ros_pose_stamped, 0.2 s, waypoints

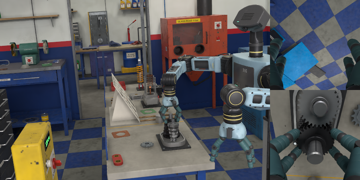R 429 -200 921, 0 0 -100, 100 1 0, 49, tips 19 -32 131, 19 33 131, -19 33 131, -19 -32 131. L 413 491 1003, 0 0 -100, -77 64 0, 110, tips 19 63 131, 19 -63 131, -19 -63 131, -19 63 131. Base. Camera 890 1454 1517, -16 -96 -24, -98 18 -7
right_pose: {position: {x: 0.4286, y: -0.1998, z: 0.9205}, orientation: {x: 0.703, y: 0.711, z: -0.001, w: 0.000}}
right_gripper: {position: 0.0490}
right_thumb: {thumb_x: 0.0188, thumb_y: -0.0321, thumb_z: 0.1306}
right_index: {index_x: 0.0186, index_y: 0.0331, index_z: 0.1310}
right_middle: {middle_x: -0.0186, middle_y: 0.0331, middle_z: 0.1312}
right_ring: {ring_x: -0.0186, ring_y: -0.0322, ring_z: 0.1311}
left_pose: {position: {x: 0.4130, y: 0.4907, z: 1.0031}, orientation: {x: 0.422, y: -0.907, z: 0.001, w: 0.001}}
left_gripper: {position: 0.1098}
left_thumb: {thumb_x: 0.0186, thumb_y: 0.0629, thumb_z: 0.1314}
left_index: {index_x: 0.0186, index_y: -0.0631, index_z: 0.1312}
left_middle: {middle_x: -0.0186, middle_y: -0.0633, middle_z: 0.1312}
left_ring: {ring_x: -0.0186, ring_y: 0.0631, ring_z: 0.1312}
base: {forward: 0.0000, left: 0.0000, turn_left: 0.000}

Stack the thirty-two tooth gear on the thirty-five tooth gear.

right_pose: {position: {x: 0.4285, y: -0.1992, z: 0.9221}, orientation: {x: 0.703, y: 0.711, z: -0.001, w: 0.000}}
right_gripper: {position: 0.0570}
right_thumb: {thumb_x: 0.0188, thumb_y: -0.0371, thumb_z: 0.1306}
right_index: {index_x: 0.0186, index_y: 0.0381, index_z: 0.1310}
right_middle: {middle_x: -0.0186, middle_y: 0.0381, middle_z: 0.1312}
right_ring: {ring_x: -0.0186, ring_y: -0.0372, ring_z: 0.1311}
left_pose: {position: {x: 0.4130, y: 0.4905, z: 1.0043}, orientation: {x: 0.422, y: -0.907, z: 0.001, w: 0.001}}
left_gripper: {position: 0.1103}
left_thumb: {thumb_x: 0.0186, thumb_y: 0.0635, thumb_z: 0.1320}
left_index: {index_x: 0.0186, index_y: -0.0639, index_z: 0.1313}
left_middle: {middle_x: -0.0186, middle_y: -0.0632, middle_z: 0.1313}
left_ring: {ring_x: -0.0186, ring_y: 0.0638, ring_z: 0.1310}
base: {forward: -0.0001, left: -0.0002, turn_left: 0.000}
